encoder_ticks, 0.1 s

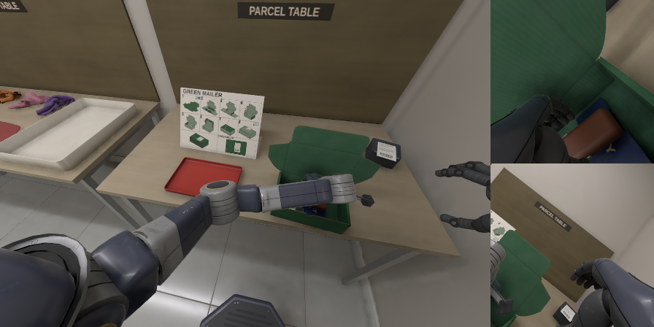R joints 80 32 -15 131 76 -91 -15, 382 -351 1149, 64 11 -76, 75 13 65, 75, tips 15 2 124, 21 92 125, 4 92 125, -12 92 122, -27 93 107. L joints -24 63 -66 55 17 -85 63, 524 -163 883, 2 17 -99, -99 12 0, 63, tips 15 -8 125, 21 -85 125, 4 -85 125, -13 -86 122, -27 -89 109. Torso joints 588. Base. Head 11 46. Camera 112 13 1450, 68 13 -72, 19 -98 0
2954,2414,1881,3544,2915,1014,1877,75,15,2,124,21,92,125,4,92,125,-12,92,122,-27,93,107,1781,2768,1301,2676,2245,1084,2765,63,15,-8,125,21,-85,125,4,-85,125,-13,-86,122,-27,-89,109,588,0,0,2048,2171,2574

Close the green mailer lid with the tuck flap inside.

2954,2414,1881,3545,2915,1014,1878,75,15,3,124,21,92,125,4,92,125,-12,93,122,-28,93,108,1805,2797,1323,2750,2256,1017,2735,83,15,5,125,21,-98,125,4,-98,125,-13,-99,122,-27,-98,106,588,0,0,2048,2170,2574
